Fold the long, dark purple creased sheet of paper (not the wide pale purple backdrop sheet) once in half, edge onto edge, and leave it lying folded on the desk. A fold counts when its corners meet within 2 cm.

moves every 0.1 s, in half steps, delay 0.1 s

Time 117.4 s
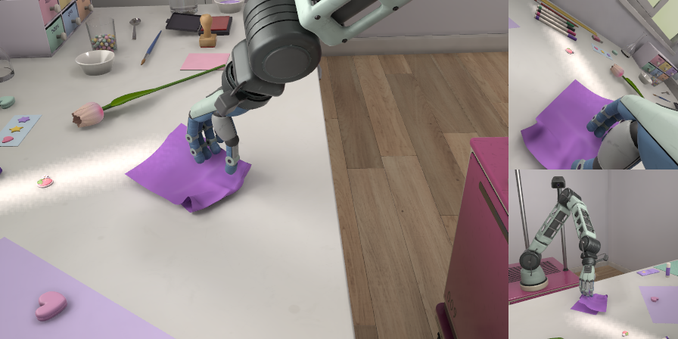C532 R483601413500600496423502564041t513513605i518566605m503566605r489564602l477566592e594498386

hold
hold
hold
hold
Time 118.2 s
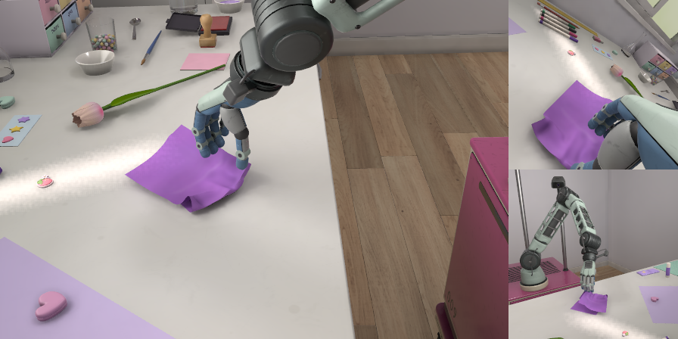C532 R485599411501600495423504564047t512509605i518569605m503569605r489570602l477572591e597497386

R533486479496504496500t500482499m500519500r501516500l500513495
R536486476494504497500t500487498
R534488475494504497500i500504499r500507500l500506497
R533492470494506497500l500502499
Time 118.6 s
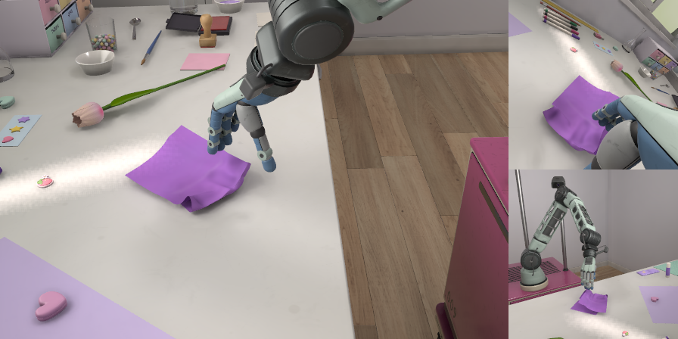C532 R492596406503600492425508565081t512490603i518587605m503589606r490587602l477585587e604495387

R531496469494508497500
R526496469494508497500r500501500l500501500
R521498471494506497500
R516498480496506499500
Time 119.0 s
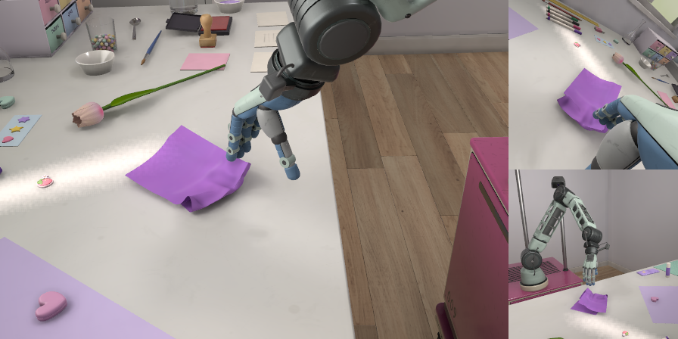C532 R498596399504599487429512569081t512489603i518589604m503590605r490590602l477588586e608495386

R509498487
R505498494499502499500
hold
hold
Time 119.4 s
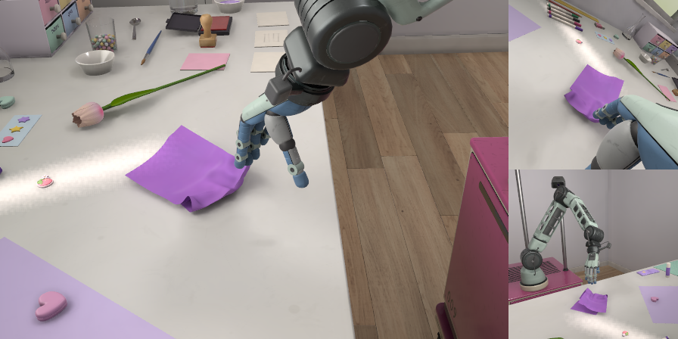C532 R500596396505599485431514571081t512489603i518589604m503590605r490590602l477587586e609495386

hold
R497496503499492499500t500509502i500492501m500492500r500492500l500496502
R496494504498484496500t500512502i500488501m500488500r500488500
R493492507498476493500t500508501i500494500m500489500l500496502
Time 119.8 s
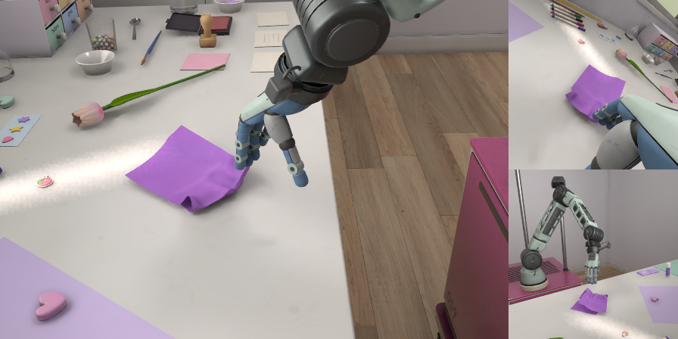C532 R499595397507599485427516566074t512496605i518581606m503583605r490583603l477582589e608493389

R490494507497470492500t500504500i500496500m500496500r500496500l499496502
R488492510495466490500t500503500m500498500r500498500
R489492509497466489500i500496501
R488494508498466490500t500502500i500499500
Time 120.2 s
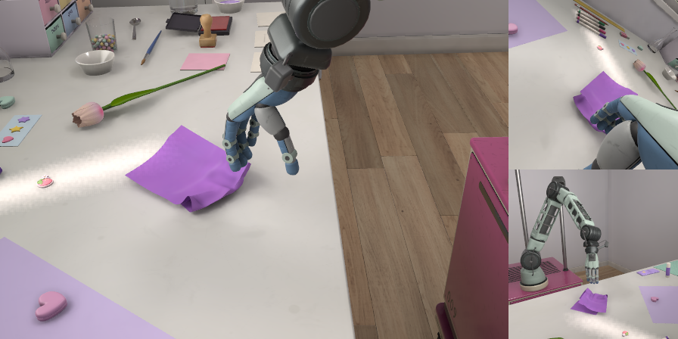C532 R497594398519597486414523546064t512501605i518577606m503578605r490578602l476579590e601488402

R488494508498466490500t500502500i500499500
R488494508498466490500t500500499i500501500
R489494506501466490500t500503500i500499500m500498500
R490498507501466490500t500499500i500501500m500499500
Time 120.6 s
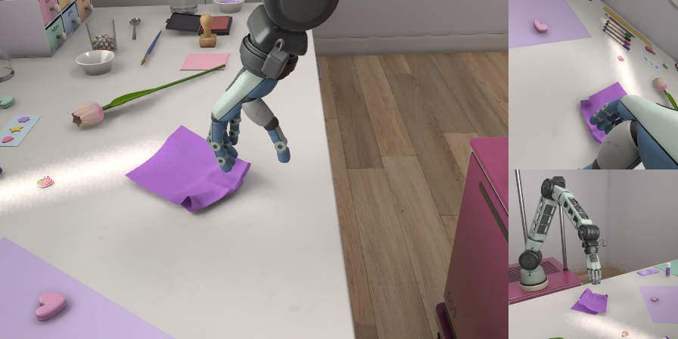C532 R494594400529595492407530523062t513502604i518577606m503577605r490578602l476579590e594486410

R488498508501466490500
R488498508501466490500m500501500
R489498506501466490500
R489500506504466490500
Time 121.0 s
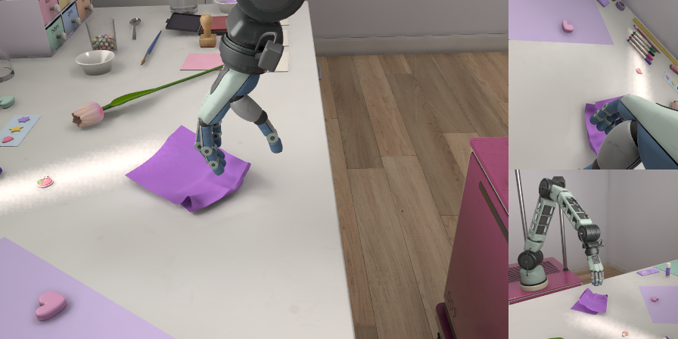C532 R492594402537593502407537498063t512501605i518577606m503577605r490578602l476579590e588487415

R487500505504466490500
R489500506504468490500
R488500508505468491500
R487502505505466491500
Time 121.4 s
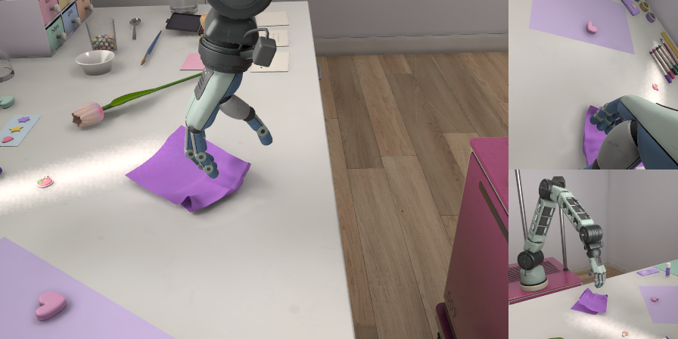C532 R489594404542589515414545477064t512501605i518577606m503577605r490578602l476579590e581489416

R487504505505466491500
R486504506507466493500
R489504506507466493500
R490504505507468493500
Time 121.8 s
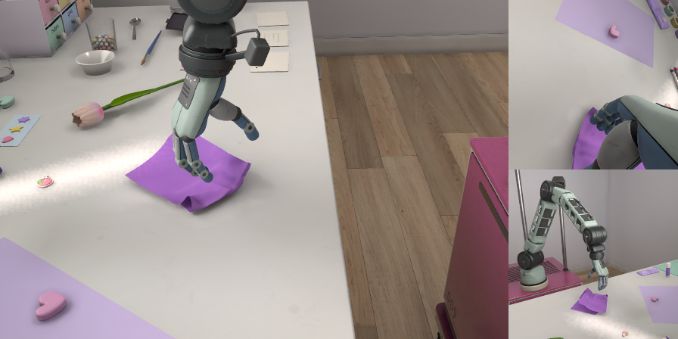C532 R486596405542586530425551458064t512501605i518577606m503577605r490578602l476579590e575491416

R489502506507470495500
R492502503504478496500
R496502502503486497500e490508491
R500500500
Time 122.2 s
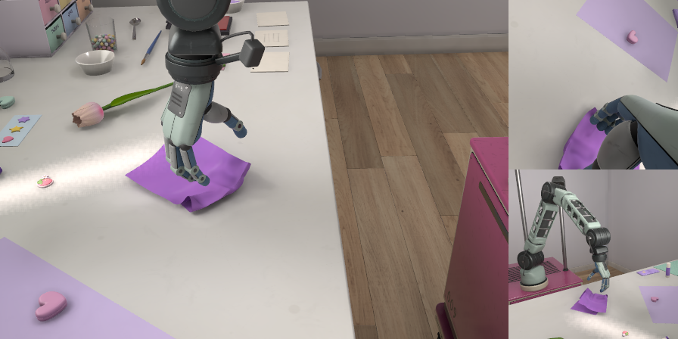C532 R483597406539583540436556447064t512501605i518577606m503577605r490578602l476579590e572493415

hold
R501496501500500500500
R501498501
hold
R499506501499500501500
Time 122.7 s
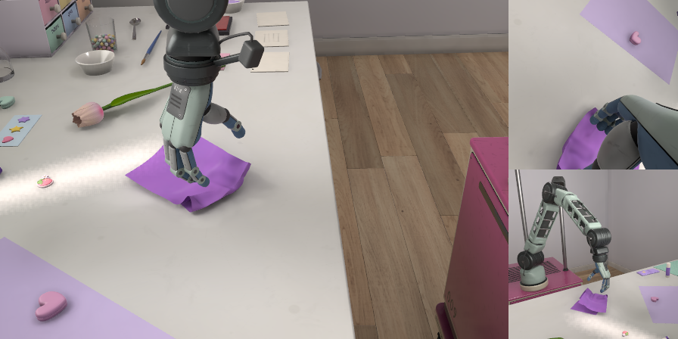C532 R483597406538583541436556447064t512501605i518577606m503577605r490578602l476579590e572494415

R496516502496500502500
R497522500494500503500
R500524500496500504500
R504524501495500506500
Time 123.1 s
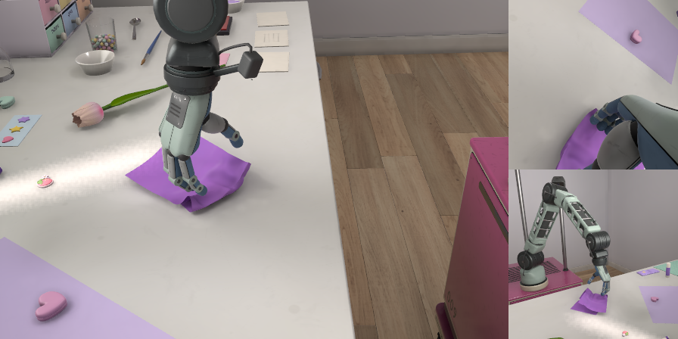C532 R482601406537585538435553445064t512501605i518577606m503577605r490578602l476579590e570494416

R506522503493500507500
R504516504492500509500
R503514503489500512500
R504508504486500515500
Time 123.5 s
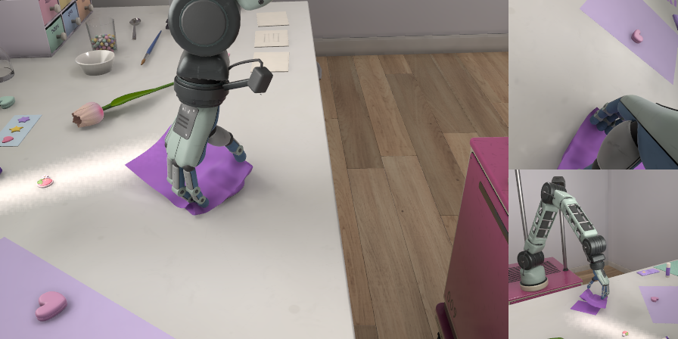C532 R483606407531589533432545442063t512501605i518577606m503577605r490578602l476579590e570493418

R507506504485500516500
R507506504487500518500t500503500m500499500r500495500l500496501
R506504503487500518500t500504500i500499500
R506504503486500515500m500499500
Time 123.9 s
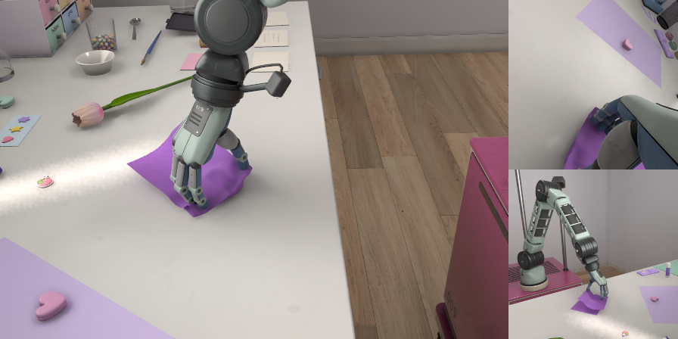C532 R483608407519595523427529438061t512503605i518577606m503576605r490574602l477575591e573490425

R504502504489500512500t500503500i500499500m500498500r500497500l500498500
Rr500497500l500498500
Rt500501500l500498500
Rm500499500r500498500l500498500
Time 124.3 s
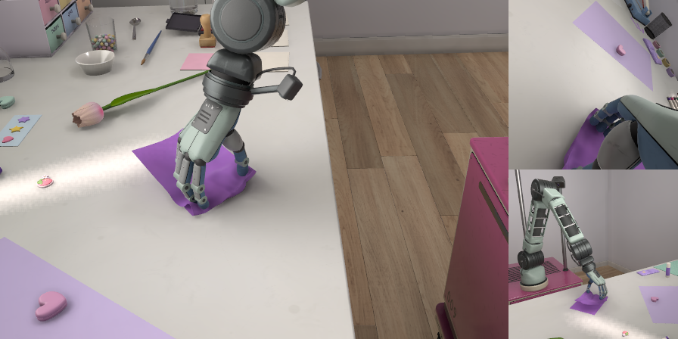C532 R484608408514597519426523437057t512506605i518576606m503574605r490571602l477573592e574489429

hold
hold
R504500501495500506500t500499500
R507502504491500510500t500498500r500501500l500501500
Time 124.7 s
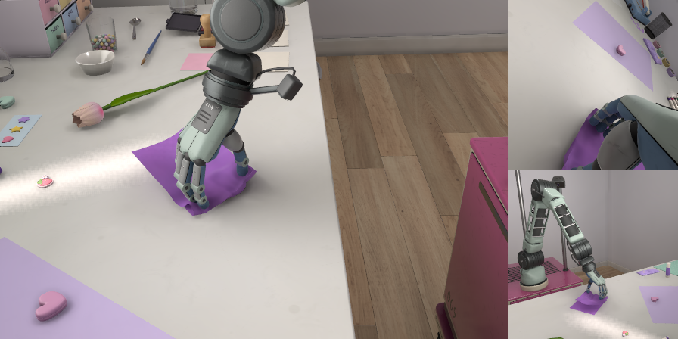C532 R484609408512598517425521437057t512506605i518576606m503574605r490570602l477571592e574489431

R510502507489500512500t500495500i500503500m500504500r500506500l500505499
R509502505488498513500t500493500i500505500m500507500r500510500l500510498
R506502505488500513500t500493500m500507500r500510500l500508498
R504502504489500512500m500506500
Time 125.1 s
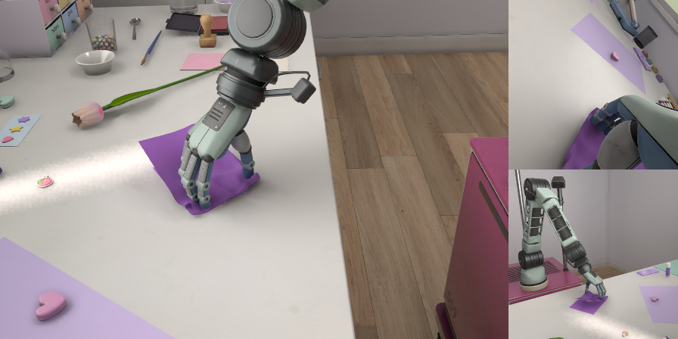C532 R485610409503600509424508436067t512500605i518580606m503579605r490579603l476580590e574487441

R504504501491500510500m500504500l500502499
R504502501492500509500t501498500
R501500501496500507500m500502500
R501500501497500506500t500503501m500499500r500495500l500498501
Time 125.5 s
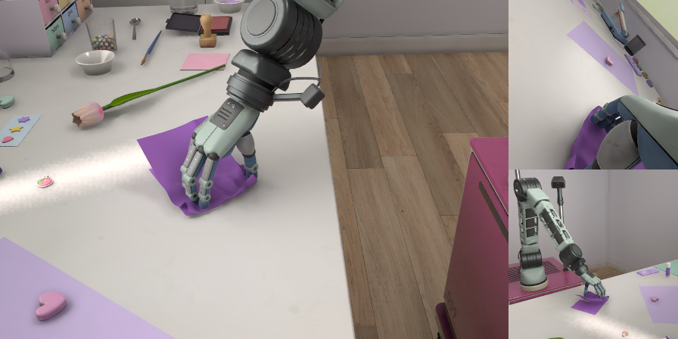C532 R485611409496600504424500435073t513496605i518581606m503582605r490581603l477581590e572488452

Rt500505501i500499500
Rm500498500
hold
hold
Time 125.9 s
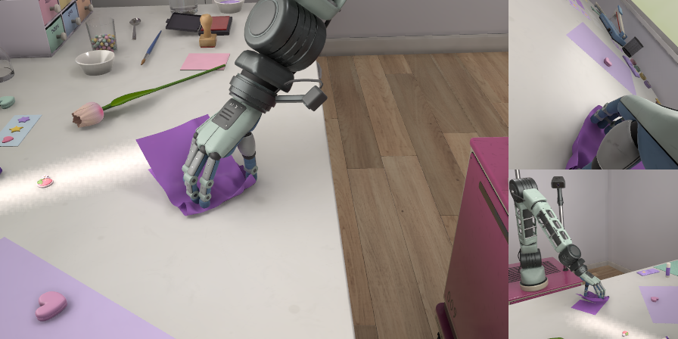C532 R485611409495600503424498435069t513499605i518580606m503581605r490576603l477578591e572488455

R501490499t500503500
R501482499t500499500i500502500m500502500r500503500l500502499
R503470497t500494499i500507499m500506500r500509500l500507497
R504460496t500489498i500508499m500508500r500512500
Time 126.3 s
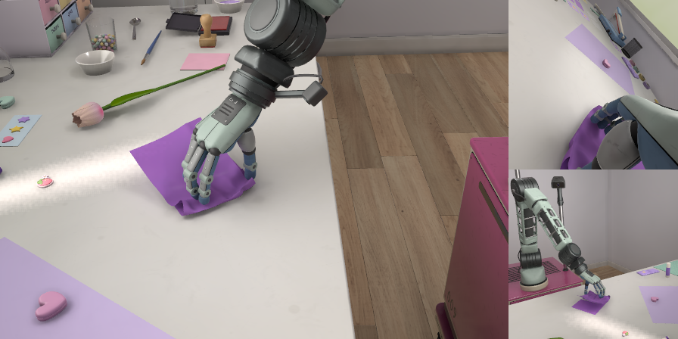C532 R485607409495600503424498435072t513498605i518582606m503583605r490580603l477579590e575487451

R511456485500506497500i500507499m500507500r500510499l500506497
R518458478500514492500l499505497
R521460471501520490500
R521468471501526490500r500501500
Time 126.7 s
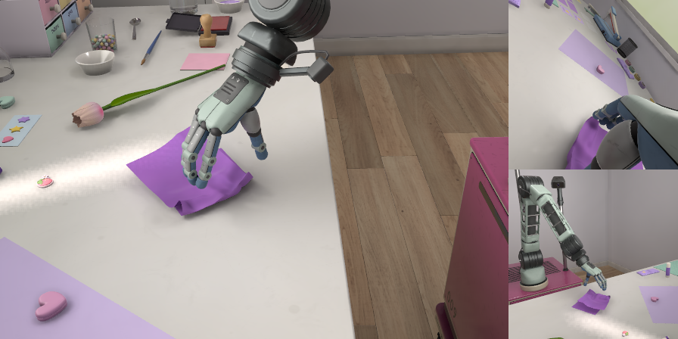C532 R488599404500600503418502443081t513490603i518588605m503589605r490589602l477585587e585483441

R520476472502528489500e536492455
R517480475502530489500e530496459
R513486482502530491500
R511492485503526494500
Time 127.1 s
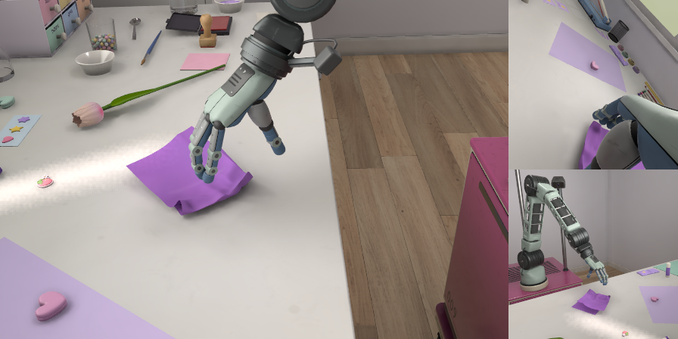C532 R492595399508600504408509461081t513489603i518588605m503590605r490590602l477585587e591482431

R507494490503520494500
R505496494501514496500
R504498498501508499500
hold
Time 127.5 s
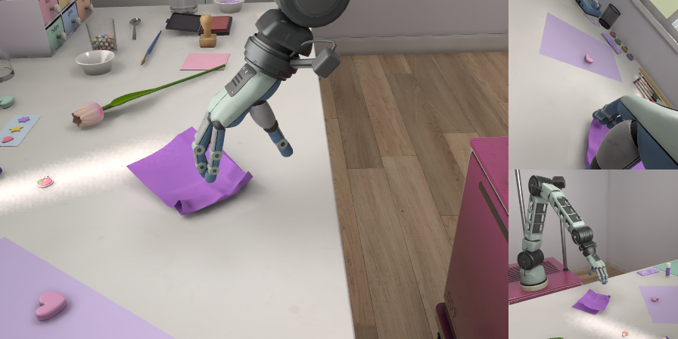C532 R493594398512599504405512472081t513489603i518588605m503590605r490590602l477585587e593482426

hold
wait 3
R501498499
R501500499
hold
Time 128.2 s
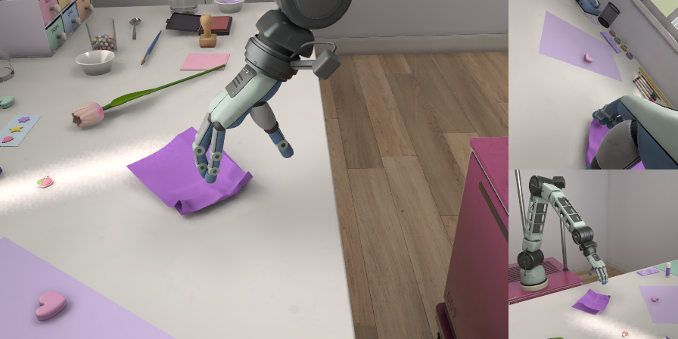C532 R493594397512599504405512472081t513489603i518588605m503590605r490590602l477585587e593482426

hold
hold
R503496500499508499500
R503496500499518499500
R503496497499526499500
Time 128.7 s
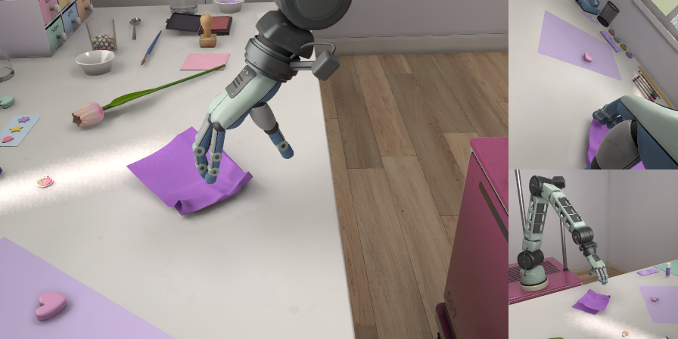C532 R493594397512599503404513476081t513489603i518588605m503590605r490590602l477585587e594482424

R503496497499534499500
R504494498499538499500
R504496498499538499500
R504496498499538499500
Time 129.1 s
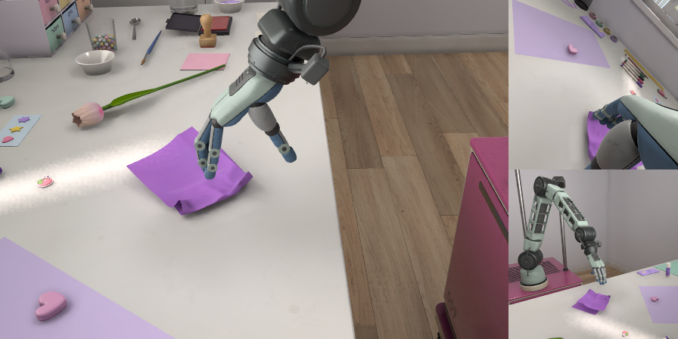C532 R493594397514599498401514501081t513489603i518588605m503590605r490590602l477585587e597484416

R504496498499538499500
R504494498500538500500
R504496498500536500500e518518443
R504496498499538499500
